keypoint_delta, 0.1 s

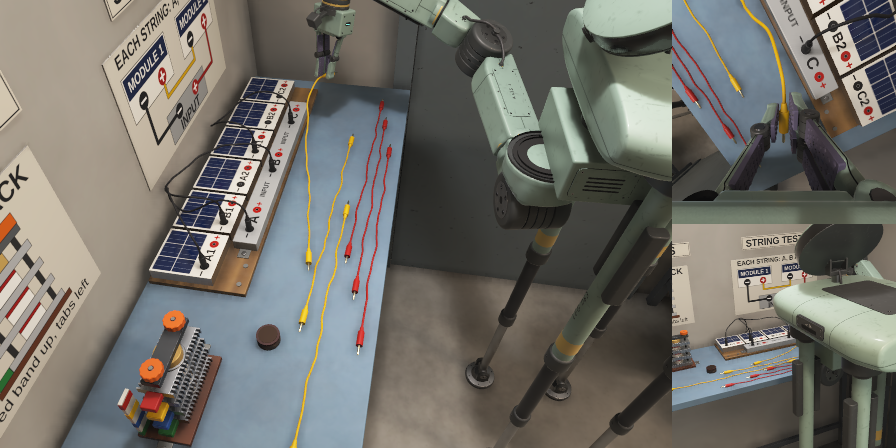R -27 653 1111, -15 97 -19, -78 0 63, 11. Camera 806, 0 74 68, 100 1 0

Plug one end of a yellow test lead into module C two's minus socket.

R483485520454488490470488494
